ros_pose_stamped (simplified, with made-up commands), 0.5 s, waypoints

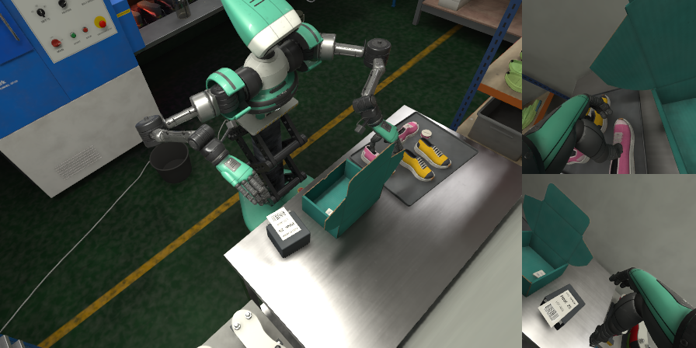R 422 -420 1202, 25 4 -97, 95 18 25, 96, tips 15 -12 123, 21 106 124, 4 106 125, -13 107 122, -28 104 102. L 546 107 1038, 0 0 -100, -93 -37 1, 57, tips 15 -11 124, 23 -83 126, 6 -83 125, -10 -40 66, -22 -39 60. Base. Camera 941 -730 2065, -50 34 -79, 66 74 -10
right_pose: {position: {x: 0.4217, y: -0.4200, z: 1.2024}, orientation: {x: 0.634, y: 0.763, z: 0.096, w: 0.081}}
right_gripper: {position: 0.0960}
right_thumb: {thumb_x: 0.0150, thumb_y: -0.0121, thumb_z: 0.1230}
right_index: {index_x: 0.0211, index_y: 0.1057, index_z: 0.1242}
right_middle: {middle_x: 0.0040, middle_y: 0.1064, middle_z: 0.1253}
right_ring: {ring_x: -0.0125, ring_y: 0.1067, ring_z: 0.1216}
right_little: {little_x: -0.0282, little_y: 0.1044, little_z: 0.1022}
left_pose: {position: {x: 0.5458, y: 0.1071, z: 1.0377}, orientation: {x: 0.828, y: -0.560, z: 0.000, w: 0.003}}
left_gripper: {position: 0.0572}
left_thumb: {thumb_x: 0.0149, thumb_y: -0.0111, thumb_z: 0.1242}
left_index: {index_x: 0.0232, index_y: -0.0835, index_z: 0.1259}
left_middle: {middle_x: 0.0064, middle_y: -0.0830, middle_z: 0.1251}
left_ring: {ring_x: -0.0104, ring_y: -0.0402, ring_z: 0.0656}
left_little: {little_x: -0.0216, little_y: -0.0391, little_z: 0.0595}
base: {forward: 0.0000, left: 0.0000, turn_left: 0.000}

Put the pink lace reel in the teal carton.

right_pose: {position: {x: 0.4215, y: -0.4201, z: 1.2025}, orientation: {x: 0.634, y: 0.763, z: 0.096, w: 0.081}}
right_thumb: {thumb_x: 0.0149, thumb_y: -0.0120, thumb_z: 0.1231}
right_index: {index_x: 0.0211, index_y: 0.1056, index_z: 0.1243}
right_ring: {ring_x: -0.0126, ring_y: 0.1067, ring_z: 0.1216}
right_little: {little_x: -0.0282, little_y: 0.1043, little_z: 0.1022}
left_pose: {position: {x: 0.5648, y: 0.3032, z: 1.0374}, orientation: {x: 0.900, y: -0.435, z: -0.003, w: 0.000}}
left_gripper: {position: 0.0574}
left_thumb: {thumb_x: 0.0151, thumb_y: -0.0107, thumb_z: 0.1241}
left_index: {index_x: 0.0232, index_y: -0.0833, index_z: 0.1259}
left_middle: {middle_x: 0.0064, middle_y: -0.0828, middle_z: 0.1250}
left_ring: {ring_x: -0.0105, ring_y: -0.0403, ring_z: 0.0657}
left_little: {little_x: -0.0219, little_y: -0.0391, little_z: 0.0595}
base: {forward: 0.0000, left: 0.0001, turn_left: 0.000}
